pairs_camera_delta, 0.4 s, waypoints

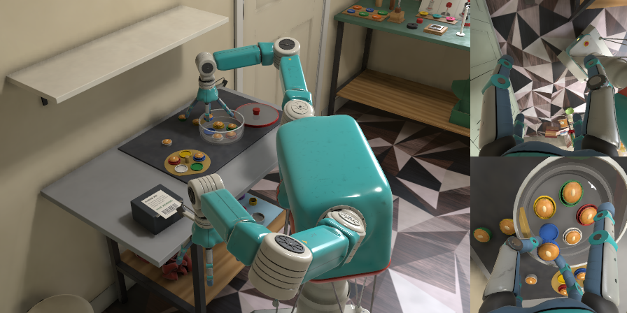R -101 -153 1952, 1 82 58, -2 58 -82, 31, tips 0 -22 123, 88 0 115, 0 22 123, -81 0 119. L -64 252 1271, 0 82 58, -8 -58 81, 126, tips 0 73 123, 73 0 123, 0 -73 123, -73 0 123. Base. Camera 1081, 0 -82 -57

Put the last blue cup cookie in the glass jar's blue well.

R: position x=+1 y=+9 z=+8 rotation rx=+0.0 ry=+0.1 rz=+0.1 grip=-15 thumb thumb_x=+0 thumb_y=+5 thumb_z=-2 index index_x=+0 index_y=+0 index_z=+0 middle middle_x=+0 middle_y=-8 middle_z=-3 ring ring_x=+0 ring_y=+0 ring_z=+0 | L: position x=+0 y=+0 z=+0 | base forward=+0 left=+0 turn_left=+0.0
